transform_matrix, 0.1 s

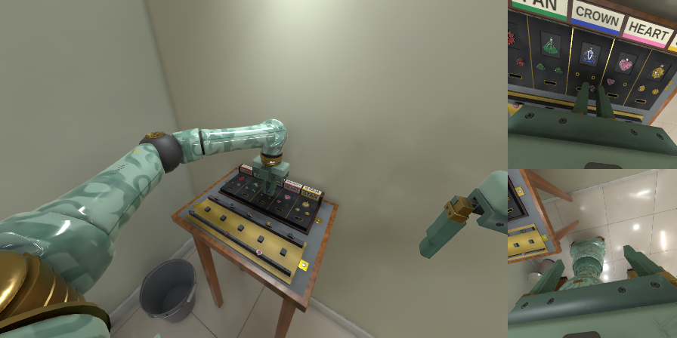R 418 -145 214, 0 0 -100, 0 -100 0, 110. L 584 246 42, -1 0 -100, -1 -100 0, 14. Base. Head 32 34. Camera 173 48 435, 70 45 -55, 54 -84 0
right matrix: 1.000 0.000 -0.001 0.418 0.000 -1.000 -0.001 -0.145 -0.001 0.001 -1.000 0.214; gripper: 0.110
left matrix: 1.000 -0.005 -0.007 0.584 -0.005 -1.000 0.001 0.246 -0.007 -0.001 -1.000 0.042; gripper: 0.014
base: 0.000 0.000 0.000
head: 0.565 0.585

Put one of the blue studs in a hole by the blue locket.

right matrix: 1.000 0.000 0.000 0.418 0.000 -1.000 -0.001 -0.145 0.000 0.001 -1.000 0.214
left matrix: 1.000 -0.005 0.002 0.592 -0.005 -1.000 0.003 0.247 0.002 -0.003 -1.000 0.037; gripper: 0.004
